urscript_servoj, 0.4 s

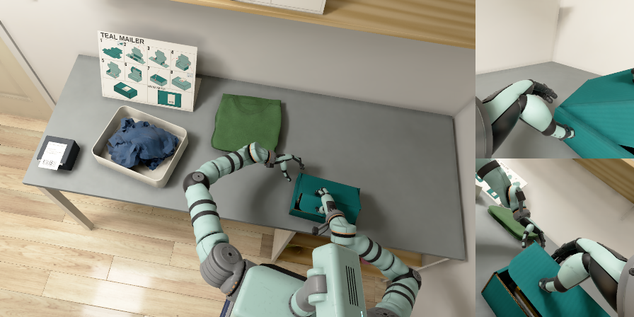R joints 49 33 -49 129 42 -94 91, 447 4 163, 27 28 -92, 88 32 35, 43, tips 14 14 105, 18 69 105, 4 69 105. L joints 64 54 -73 75 -37 40 145, 559 112 94, -33 -75 -58, -90 43 -5, 62, tips 13 -2 105, 18 -76 105, 3 -76 105. Torso joints 244. Base. Camera -120 177 1496, 42 11 -90, 36 -93 5
servoj([0.8542, 0.5845, -0.8620, 2.2586, 0.7310, -1.6433, 1.5868]) # right
rq_move(121) # right
set_thumb([0.014, 0.014, 0.105]) # right
set_index([0.018, 0.069, 0.105]) # right
set_middle([0.004, 0.069, 0.105]) # right
servoj([1.1183, 0.9410, -1.2657, 1.3041, -0.6395, 0.7036, 2.5382]) # left
rq_move(60) # left
set_thumb([0.013, -0.002, 0.105]) # left
set_index([0.018, -0.076, 0.105]) # left
set_middle([0.003, -0.076, 0.105]) # left
set_torso([0.244])
set_base([0.000, 0.000, 0.0000])

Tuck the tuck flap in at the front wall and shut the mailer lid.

servoj([0.8375, 0.5885, -0.8759, 2.2615, 0.6669, -1.6066, 1.5757]) # right
rq_move(122) # right
set_thumb([0.013, 0.014, 0.105]) # right
set_index([0.018, 0.068, 0.105]) # right
set_middle([0.004, 0.069, 0.104]) # right
servoj([1.1249, 0.8139, -1.3156, 1.2001, -0.6540, 0.6986, 2.5471]) # left
set_middle([0.003, -0.077, 0.105]) # left
set_base([0.000, 0.000, -0.0001])
